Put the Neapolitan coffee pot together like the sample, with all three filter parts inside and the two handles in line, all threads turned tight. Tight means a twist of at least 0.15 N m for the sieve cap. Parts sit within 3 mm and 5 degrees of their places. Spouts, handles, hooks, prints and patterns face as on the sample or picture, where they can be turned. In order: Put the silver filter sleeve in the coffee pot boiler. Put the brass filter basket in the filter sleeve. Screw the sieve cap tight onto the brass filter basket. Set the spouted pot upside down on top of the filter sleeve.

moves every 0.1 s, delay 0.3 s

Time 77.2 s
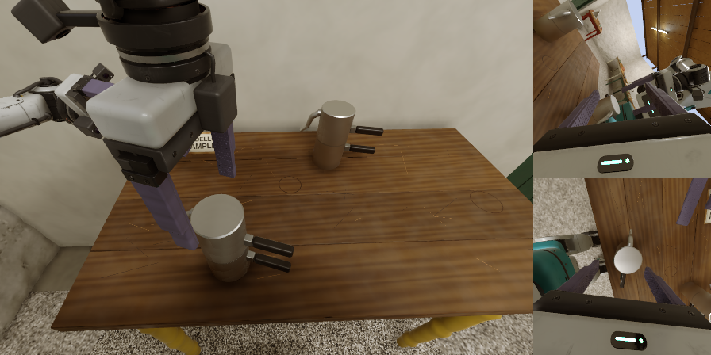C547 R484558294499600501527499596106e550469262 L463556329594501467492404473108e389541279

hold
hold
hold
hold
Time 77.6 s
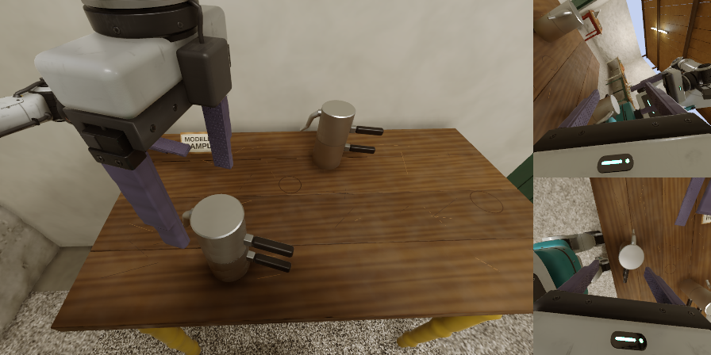C547 R484554292499600500527500596106e551468261 L463556329594501467492404473108e389541279

hold
hold
hold
hold
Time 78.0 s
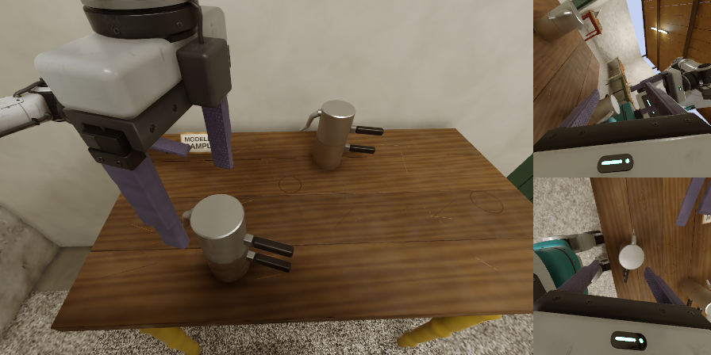C547 R484554292499600500527500596106e551469261 L463556329594501467492404473108e388541279

hold
hold
hold
hold
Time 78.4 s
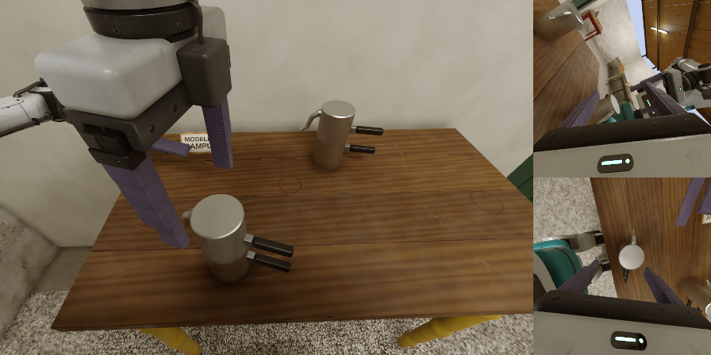C547 R484554292499600500527500596106e551469261 L463556329594501467492404473108e389541279

done
